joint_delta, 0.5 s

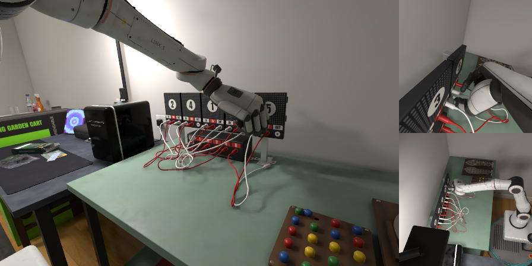R joints 0 18 94 -70 67 104, 721 -164 908, 39 -6 -92, 0 -100 7, 10, tips 35 42 177, 31 86 176, 8 62 105, -14 57 94, -30 55 84. Torso joints 328. Base. Camera 131 -386 1097, 77 58 -28, 59 -81 -6

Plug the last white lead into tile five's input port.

R499500500500499501490t492511501i499496502m500500500r500500500l500500500 B500500500
